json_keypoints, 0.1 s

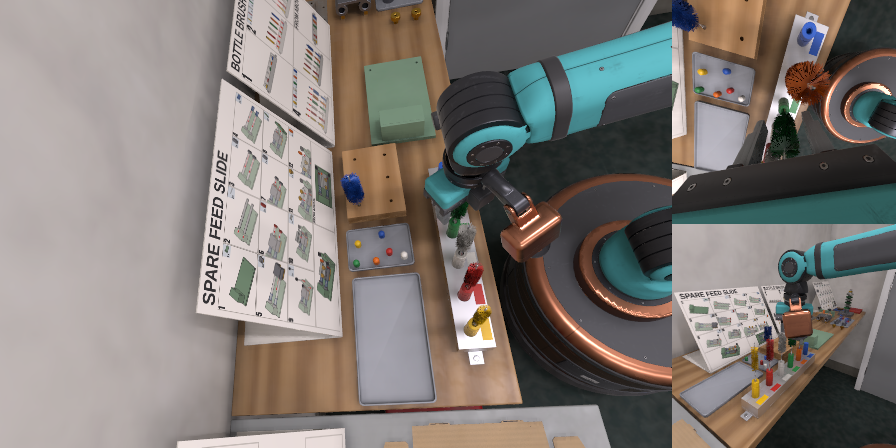R 529 -118 141, 0 -4 -100, -97 -26 1, 49. Camera 709 144 731, 3 -46 -89, -94 29 -18
{"arm": {"points": [529.1, -113.1, 261.3, 561.7, -108.9, 140.8, 495.3, -126.6, 141.8]}}

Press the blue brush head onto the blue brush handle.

{"arm": {"points": [529.6, -112.4, 287.4, 562.3, -108.2, 167.0, 496.0, -126.0, 168.0]}}
